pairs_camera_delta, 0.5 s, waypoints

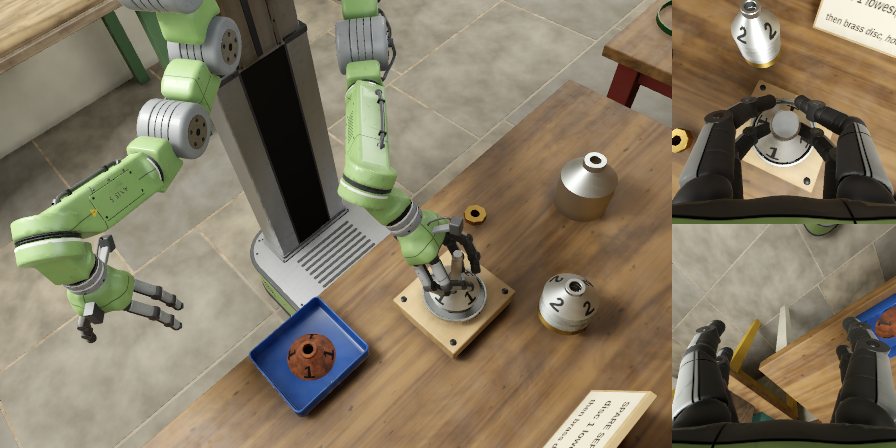R -342 163 910, 14 56 81, 99 -16 -6, 126, tips 18 -74 147, 18 74 147, -18 74 147, -18 -74 147. L 218 91 926, 68 62 40, -43 77 -47, 19, tips 19 19 145, 18 -17 145, -18 -21 146, -18 21 146. Base. Camera 943, -14 -57 -81

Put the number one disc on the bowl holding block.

R: position x=+0 y=+0 z=+0 thumb thumb_x=+0 thumb_y=+0 thumb_z=+0 index index_x=+0 index_y=+0 index_z=+0 middle middle_x=+0 middle_y=+0 middle_z=+0 ring ring_x=+0 ring_y=+0 ring_z=+0 | L: position x=+2 y=+9 z=+14 rotation rx=-0.1 ry=+0.0 rz=+0.2 grip=+1 thumb thumb_x=+0 thumb_y=+0 thumb_z=+0 middle middle_x=+0 middle_y=+5 middle_z=-1 ring ring_x=+0 ring_y=-5 ring_z=-1 | base forward=+0 left=+0 turn_left=+0.0
